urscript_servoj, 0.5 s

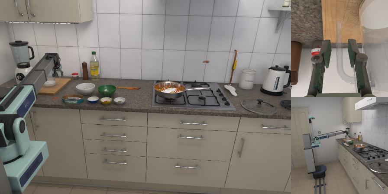R joints -11 96 207 224 2 -61 0, 1047 197 104, 55 14 -82, -19 98 4, 30. Torso joints 618. Base. Camera -665 -646 692, 91 5 -41, 6 -100 2
servoj([-0.1880, 1.6683, 0.207, 0.224, 0.0376, -1.0660, 0.0026])
rq_move(174)
set_torso([0.618])
set_base([0.000, 0.000, 0.0000])

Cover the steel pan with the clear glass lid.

servoj([-0.1900, 1.7170, 0.178, 0.195, 0.0209, -1.1227, 0.0152])
set_base([0.000, 0.000, -0.0001])
